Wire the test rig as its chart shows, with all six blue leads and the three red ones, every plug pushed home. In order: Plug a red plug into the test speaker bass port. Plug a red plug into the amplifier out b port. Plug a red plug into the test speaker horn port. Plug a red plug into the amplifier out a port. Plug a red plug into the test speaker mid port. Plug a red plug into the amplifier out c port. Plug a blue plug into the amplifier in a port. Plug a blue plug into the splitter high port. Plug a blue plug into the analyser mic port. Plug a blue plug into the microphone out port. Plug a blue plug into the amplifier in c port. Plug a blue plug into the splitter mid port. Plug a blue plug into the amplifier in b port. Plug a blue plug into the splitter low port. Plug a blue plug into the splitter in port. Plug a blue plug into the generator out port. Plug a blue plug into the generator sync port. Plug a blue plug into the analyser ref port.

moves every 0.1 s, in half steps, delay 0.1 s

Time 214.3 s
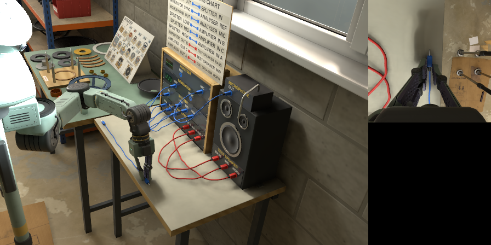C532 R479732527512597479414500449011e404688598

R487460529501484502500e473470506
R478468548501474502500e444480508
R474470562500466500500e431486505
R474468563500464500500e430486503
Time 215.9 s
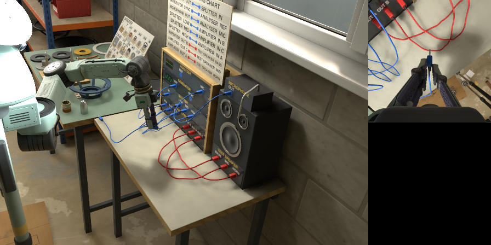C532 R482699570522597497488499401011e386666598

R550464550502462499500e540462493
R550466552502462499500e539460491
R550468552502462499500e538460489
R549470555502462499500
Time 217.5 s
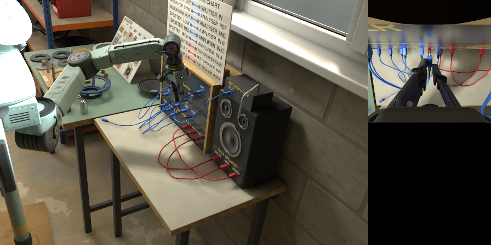C532 R510685600519598511550500413011e411651592

R502498501
R507498504
R512498507501498498500
R515498510
R518500512501500498500
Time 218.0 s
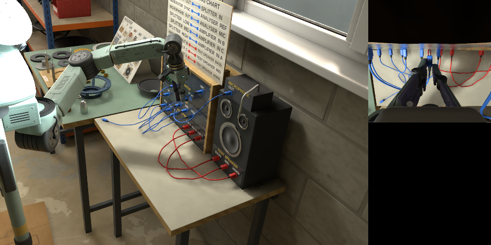C532 R511685601519598511550500413011e413651592

R522502512503500495500
R522504512
R517504510
R512504507
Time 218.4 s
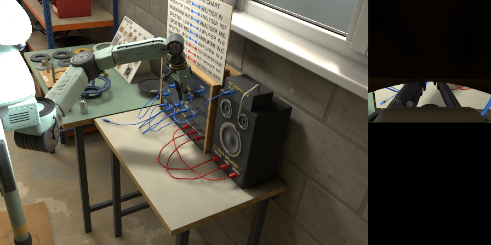C532 R514685602520597512550500414011e415652591

R510502506
R507500504
R502500501500500500500
R499500498
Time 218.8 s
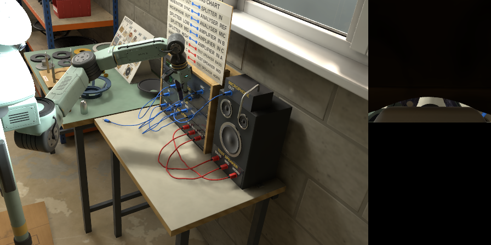C532 R514685603520597512550500414011e416652591

hold
R499500498
hold
hold
R499500498498502501510
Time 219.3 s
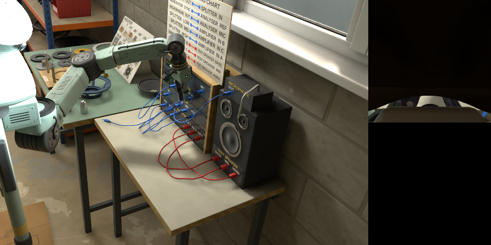C532 R514685603520597512551500414011e416652591

hold
hold
hold
R494494500
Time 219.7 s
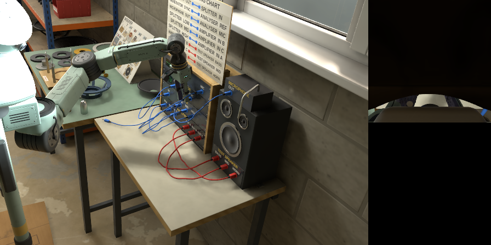C532 R514685602520597511550500413021e416652591

R483480492
R467470486500496500500e471478500
R451472483500490500500
R440480486500480500500
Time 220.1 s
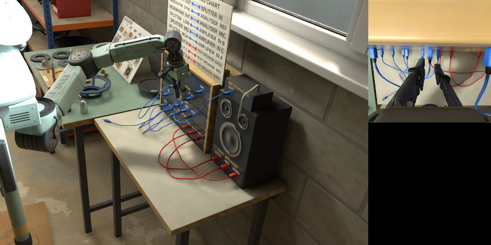C532 R509681600520597511552500414021e413650591

R436492495500470500500
R436502502498464501500
R437504505499462502500e449488502
R438506507499462502500e448484498
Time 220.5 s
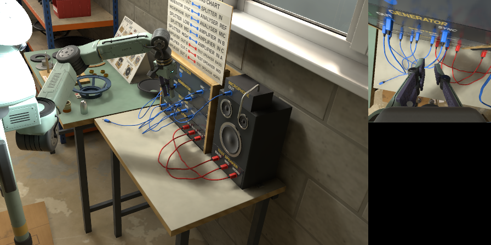C532 R496680599517597515569499427021e401648593

R440508507498462501500
R438510509498462501500
R440510509498462501500
R440512509499462502500
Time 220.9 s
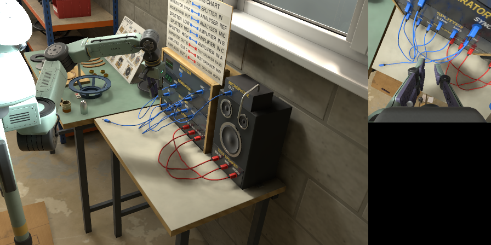C532 R483681601512597519586499449021e390646592

R441516511499462502500e455492494
R441518513498462501500e454492492
R444520514500462500500
R444522516500462500500
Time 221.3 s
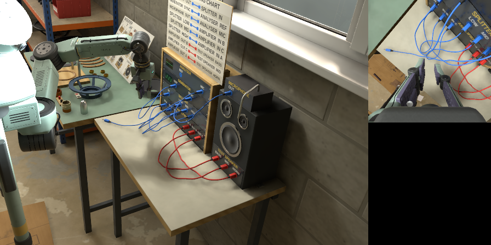C532 R471685603506598521597499475021e380645591

R444524516498462501500
R446526515498462501500
R449528517501462502500e464500491
R449530519501462502500e466498489
